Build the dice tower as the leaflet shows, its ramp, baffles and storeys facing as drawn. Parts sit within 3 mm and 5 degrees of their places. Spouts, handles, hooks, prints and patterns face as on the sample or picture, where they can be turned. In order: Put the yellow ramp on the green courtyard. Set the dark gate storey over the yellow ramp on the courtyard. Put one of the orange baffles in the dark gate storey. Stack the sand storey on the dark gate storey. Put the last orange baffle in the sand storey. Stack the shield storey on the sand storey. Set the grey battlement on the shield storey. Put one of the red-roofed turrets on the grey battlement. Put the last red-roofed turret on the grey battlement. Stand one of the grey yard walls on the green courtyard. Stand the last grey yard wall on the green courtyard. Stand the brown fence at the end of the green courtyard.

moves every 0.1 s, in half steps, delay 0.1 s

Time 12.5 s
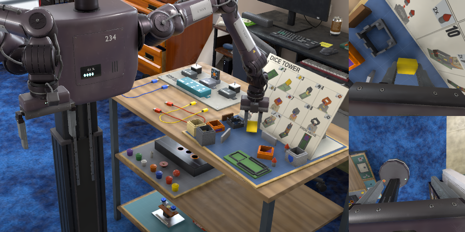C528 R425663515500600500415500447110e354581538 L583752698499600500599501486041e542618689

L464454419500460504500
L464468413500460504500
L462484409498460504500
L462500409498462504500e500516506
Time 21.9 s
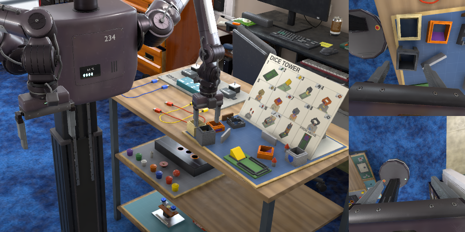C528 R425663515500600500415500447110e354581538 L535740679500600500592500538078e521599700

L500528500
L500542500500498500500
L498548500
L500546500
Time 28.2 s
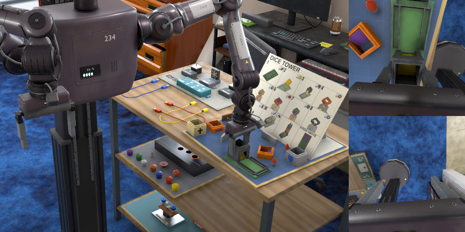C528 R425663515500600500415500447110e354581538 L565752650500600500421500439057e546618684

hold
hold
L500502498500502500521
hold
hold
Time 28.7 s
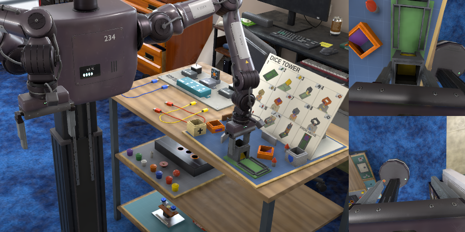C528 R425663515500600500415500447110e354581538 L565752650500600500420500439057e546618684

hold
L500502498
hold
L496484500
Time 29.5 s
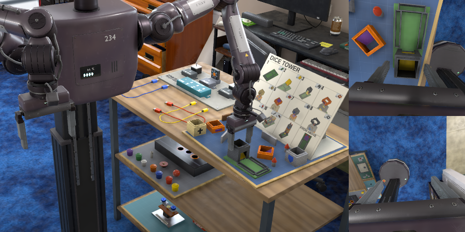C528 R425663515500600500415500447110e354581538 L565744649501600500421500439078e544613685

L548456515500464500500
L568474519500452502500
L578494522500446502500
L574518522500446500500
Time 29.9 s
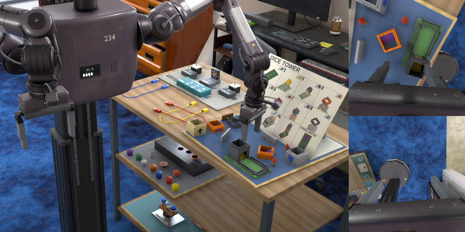C528 R425663515500600500415500447110e354581538 L577737652500600500441500419078e541609687

L568540519500450500500
L550548515502462500500
L530544511502476500500
L514530504500488498500
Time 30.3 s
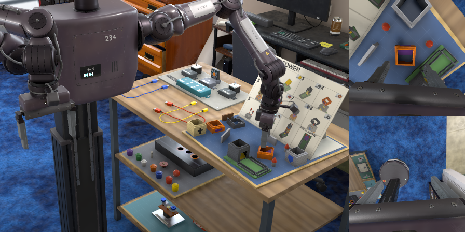C528 R425663515500600500415500447110e354581538 L590744656499600500469500405078e546620684

L502512502
L498500502
hold
hold
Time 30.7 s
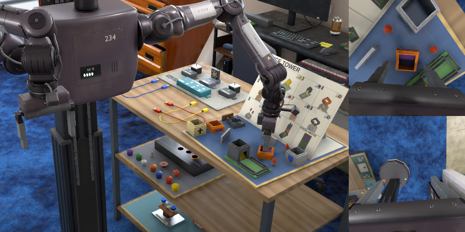C528 R425663515500600500415500447110e353581538 L592748656500600500475500403078e548623683

L496512502
L494528502
L494536502
L496536504
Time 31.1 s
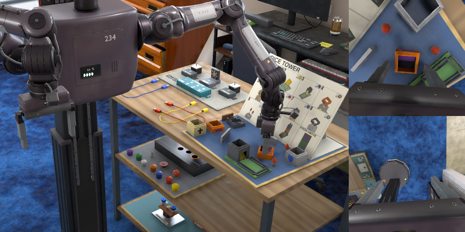C528 R425663515500600500415500447110e354581538 L592753656500600500475500403078e548625682

L498530502
L498522500
L498510500
hold
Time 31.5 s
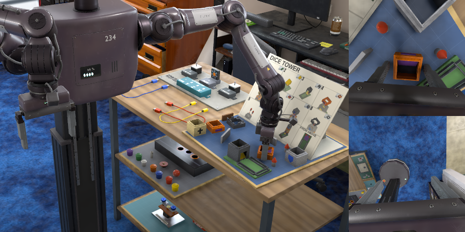C528 R425663515500600500415500447110e354581538 L591759657500600500475500403078e550631680

hold
hold
hold
L498498502500500500476
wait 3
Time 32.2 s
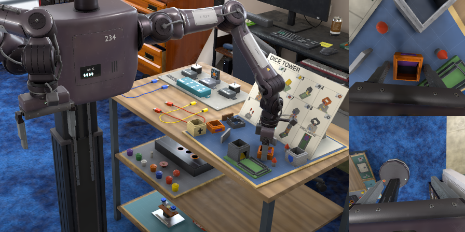C528 R425663515500600500415500447110e354581538 L592759657500600500475500403078e550631680

hold
hold
hold
hold
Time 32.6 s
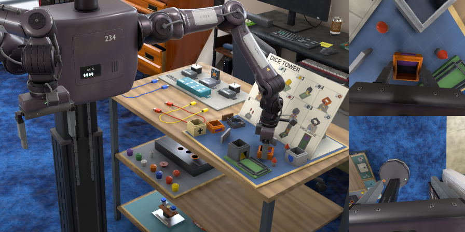C528 R425663515500600500415500447110e354581538 L592759657500600500475500403057e550631680

L496484500500504500500
L496460500500510502500
L488436496502522502500
L472416491502536504500
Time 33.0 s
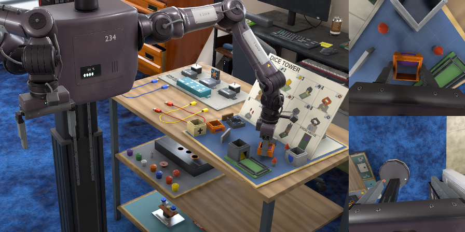C528 R425663515500600500415500447110e354581538 L591754657499600500469500405057e549628681

L454416487502544506500e475446523
L436430483504546506500
L424456478504546506500
L418488476504544506500
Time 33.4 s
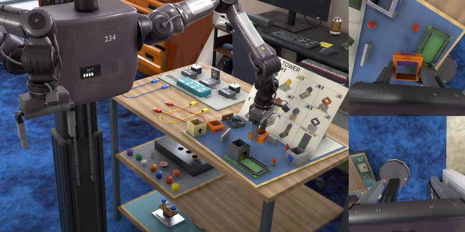C528 R425663515500600500415500447110e353581538 L580737653496600504439501421057e544616686

L426508476504536504500
L446514481502528504500
L466512489502518502500
hold
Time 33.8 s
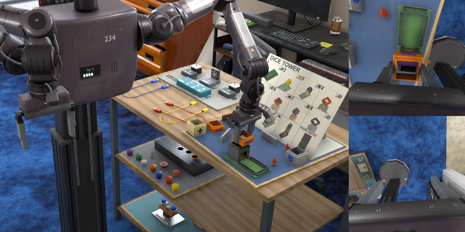C528 R425663515500600500415500447110e354581538 L567738649494600507422500438057e544613686

hold
L498498502
hold
L496500500
L496506500498500500500
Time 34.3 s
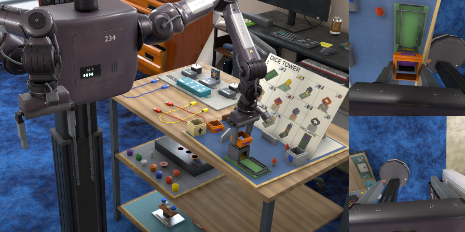C528 R425663515500600500415500447110e354581538 L566739649495600508420501440057e544614685

L496510502
L498508502
L496504502
L492502506
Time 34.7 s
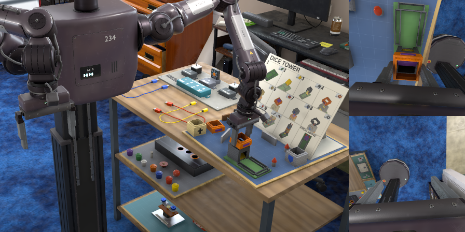C528 R425663515500600500415500447110e354581538 L565742649494600507420500440057e544615685

L492502508
L496502504
L498504502496500496500
L498504500490500494500
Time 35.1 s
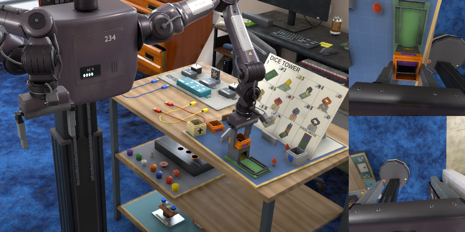C528 R425663515500600500415500447110e354581538 L565742649495600507420500440057e544615685

L498506500490498494500
L500508500492498494500
L500510500494500496500
L500510500496500498500
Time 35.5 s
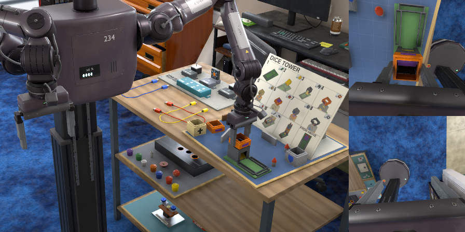C528 R425663515500600500415500447110e354581538 L565742649499600501421500439057e543612686

hold
hold
hold
L498496500
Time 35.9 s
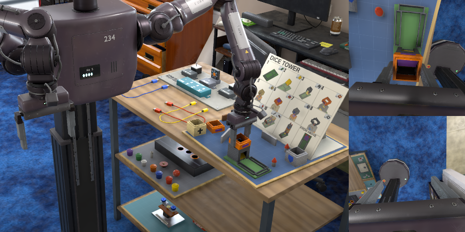C528 R425663515500600500415500447110e354581538 L565743649500600500421500439057e543612686

L498486500500500500500
L500480500506500504500
L498482498514502510500
L496494496510502508500
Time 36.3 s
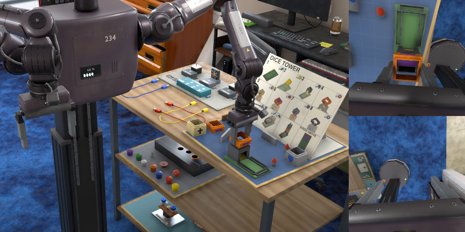C528 R425663515500600500415500447110e354581538 L565740649497600504420500439057e543611686

L498504500504500502500
L498508502
L498508502
L494504504
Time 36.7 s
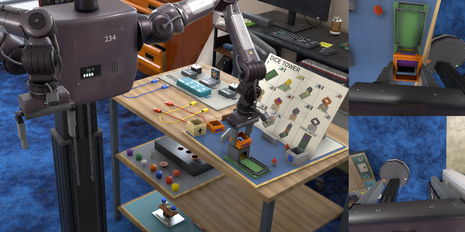C528 R425663515500600500415500447110e354581538 L565741649494600507420500440057e544614685

L492500508
L494502506
L496504502498500498500
L496506502494500496500
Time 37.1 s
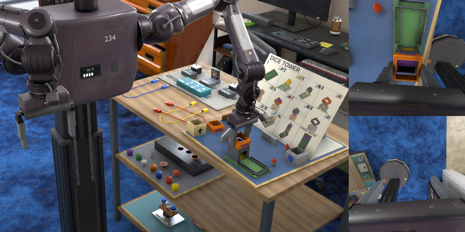C528 R425663515500600500415500447110e354581538 L564742650495600507420500440057e544614685

L496504502490500494500
L498506502492500494500
L500506500494498496500
hold
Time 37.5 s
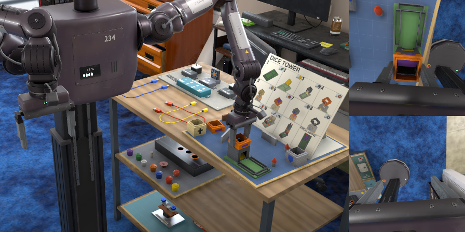C528 R425663515500600500415500447110e354581538 L564743649499600501420500440057e543611686

L500504500500500500500
hold
hold
hold
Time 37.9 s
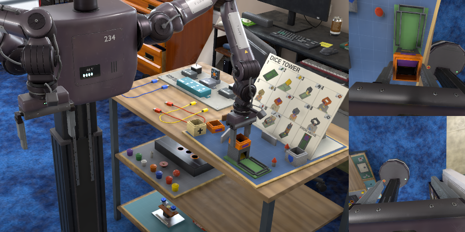C528 R425663515500600500415500447110e354581538 L565743649500600499421500439057e543611686

L498504502500500500521
hold
hold
hold
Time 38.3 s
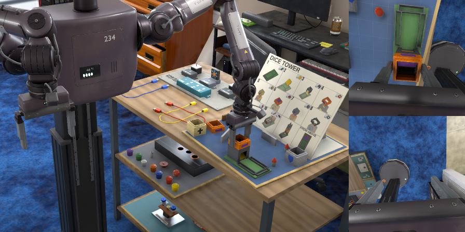C528 R425663515500600500415500447110e354581538 L565743649501600499421500439070e543611686

hold
hold
L496494502
L496476502
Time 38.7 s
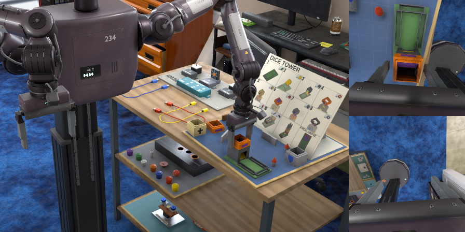C528 R425663515500600500415500447110e354581538 L565744649500600499421500439078e543611686

L498456502500498500500
L498454516500490500500
L495460536500478500500
L493468564500462500500e464462517
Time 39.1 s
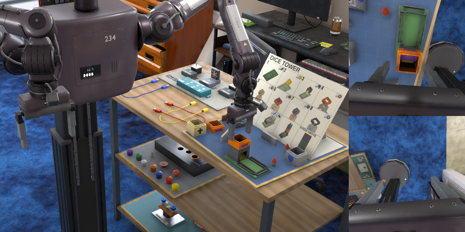C528 R425663515500600500415500447110e354581538 L565736651500600499423500436078e539605687

L488474582500452500500e458462519
L478480590500448500500e458464517
L470486589500446500500
L458498583500446500500
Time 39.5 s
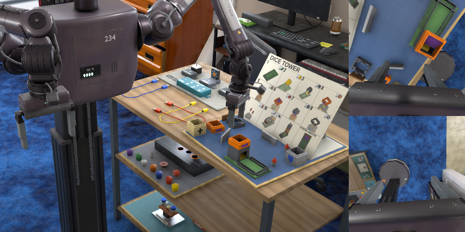C528 R425663515500600500415500447110e354581538 L562730670500600500453500412078e530596691

L448508579500446500500
L440516571500446500500
L433522565500446500500e472502521
L425524554500446500500
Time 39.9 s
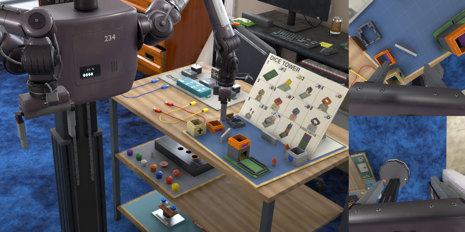C528 R425663515500600500415500447110e354581538 L550733687500600500494500400078e523593694

L421526544500446500500
L423528534502450500500
L427528526500456500500
L446526517500464500500e488520518
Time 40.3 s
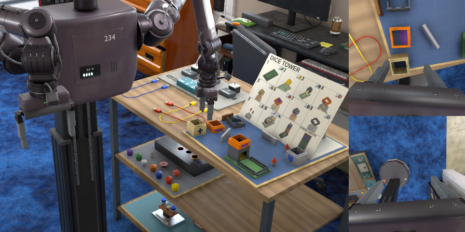C528 R425663515500600500415500447110e354581538 L535738695500600500530500404078e518595699

L466522509500474500500e492520516
L482512506500488500500
hold
hold
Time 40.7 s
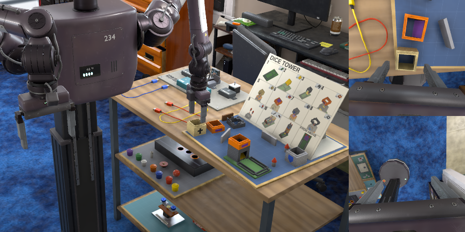C528 R425663515500600500415500447110e354581538 L527743698500600500548500412078e517599702

hold
L496518500
L494536500
L498544502
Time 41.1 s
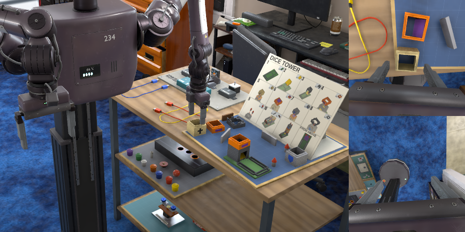C528 R425663515500600500415500447110e354581538 L527745698500600500548500412078e518600702

L500546502
L498542500
L498532500
L498516502
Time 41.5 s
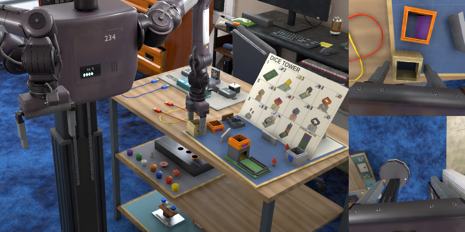C528 R425663515500600500415500447110e354581538 L527756698500600500548500412078e524610702

L496502502
hold
hold
L498498500500500500476
hold
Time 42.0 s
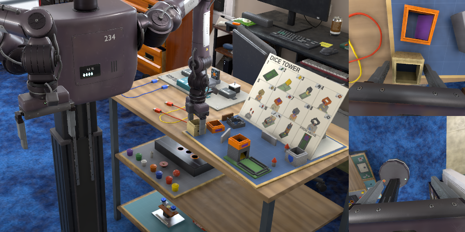C528 R425663515500600500415500447110e354581538 L527757698500600500548500412078e525612702

hold
hold
hold
hold
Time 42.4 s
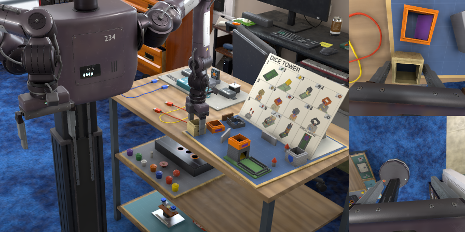C528 R425663515500600500415500447110e354581538 L527757698500600500548500412074e525612702

L498496500
L502478500500498500500e484480504
L508454498e470458503
L526436495502496502500e468446497
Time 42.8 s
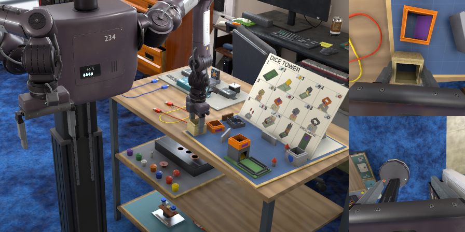C528 R425663515500600500415500447110e354581538 L527756698500600500548500412057e524610702

L544428487502496502500e470444491
L556428479502496502500
L565430475504494502500
L567436467504494502500
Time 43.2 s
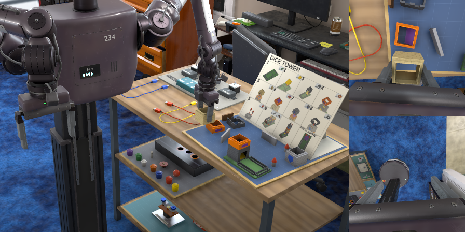C528 R425663515500600500415500447110e354581538 L535742696499600501551502414057e517598701

L567442459502496502500
L565450451502496502500
L563462441502494500500e520508494
L556484427502494500500e536528495
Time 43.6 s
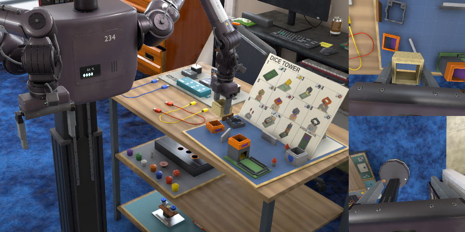C528 R425663515500600500415500447110e354581538 L552727686497600504554505416057e518593698

L550502419502496502500e554540489
L538512413502496502500e560548483
L528516409502494502500e558552483
L516518414502496500500
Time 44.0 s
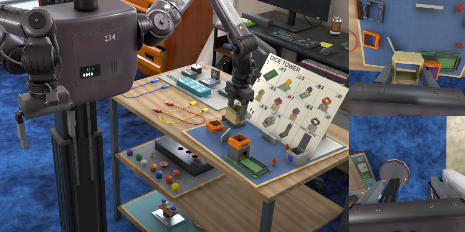C528 R425663515500600500415500447110e354581538 L562726670495600505557507418057e528600695

L508518424502496500500
L499516442502496500500
L497514460
L496508482
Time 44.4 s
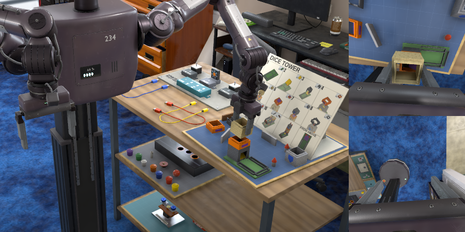C528 R425663515500600500415500447110e354581538 L566731651494600507560509421057e538611691

L498500496500500500500
L498498500
hold
hold
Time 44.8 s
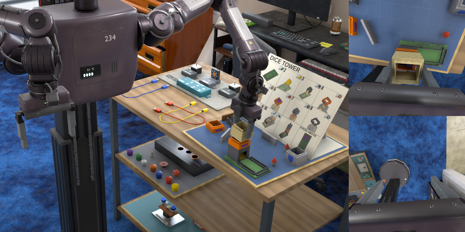C528 R425663515500600500415500447110e354581538 L566732648494600508560510421057e540613690

L496502500
L494508498
L494510498
L496508500
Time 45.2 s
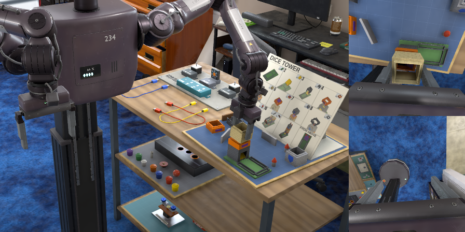C528 R425663515500600500415500447110e354581538 L565733648494600508560510421057e540614690

L496502506
L492500508500500498500
L492502506
L496504504498500498500
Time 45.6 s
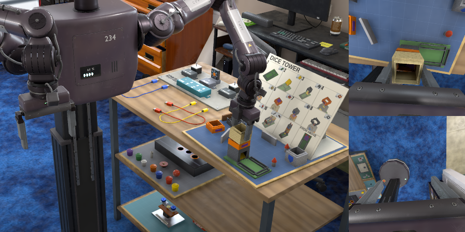C528 R425663515500600500415500447110e354581538 L565734649495600508560509421057e540614690

L498504502494500496500
L498504500492500492500
L498504500492500492500
L498504500494500494500
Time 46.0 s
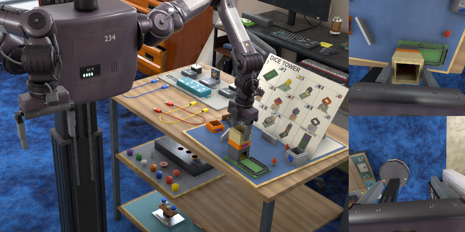C528 R425663515500600500415500447110e354581538 L564735649498600504561504421057e539612691

L500504500496500498500
hold
hold
L500504500500500498521
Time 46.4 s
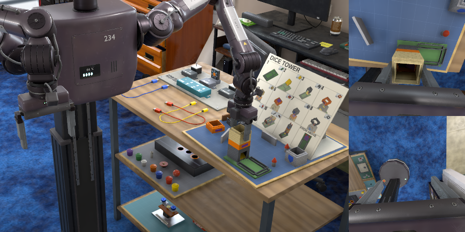C528 R425663515500600500415500447110e354581538 L564735649500600500561500421057e538610691

hold
hold
hold
L498498500
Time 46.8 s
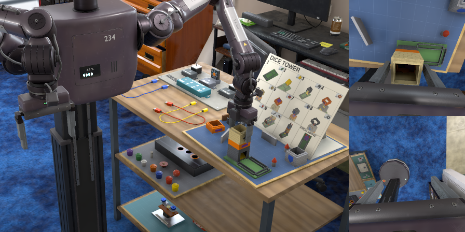C528 R425663515500600500415500447110e354581538 L565736649501600500561500420075e538611691

hold
L496494502
L496476502
L498454500
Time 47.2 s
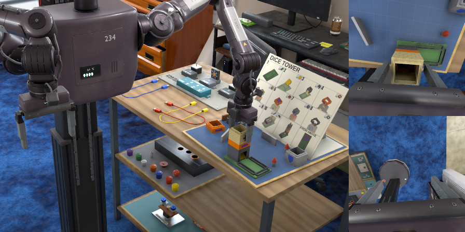C528 R425663515500600500415500447110e354581538 L564735649501600500561500420078e538610691

L500444504
L502442516
L509448544500504502500e460468519
L514456574500508502500
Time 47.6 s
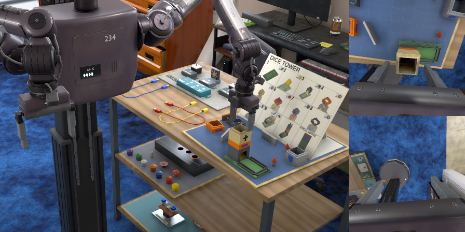C528 R425663515500600500415500447110e354581538 L565723651501600500560500420078e532604694

L512474594500508500500
L504494604500508500500
L492516602500510500500
L480534598500510500500
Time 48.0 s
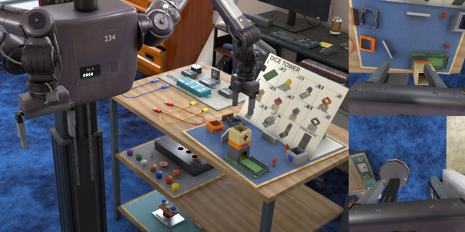C528 R425663515500600500415500447110e354581538 L568720673500600500555500416078e522596697

L466546591500508500500
L456552583500508500500e496512510
L446556573500508500500e498518512
L443560567500508498500
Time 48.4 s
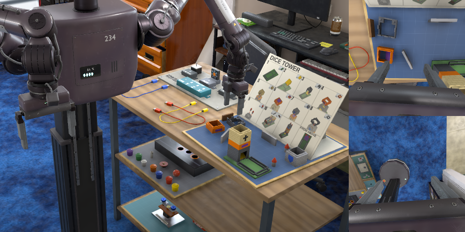C528 R425663515500600500415500447110e354581538 L560731692499600500549500413078e520596698

L443562557500508498500
L447558543500508500500
L463550529
L478540516500504500500
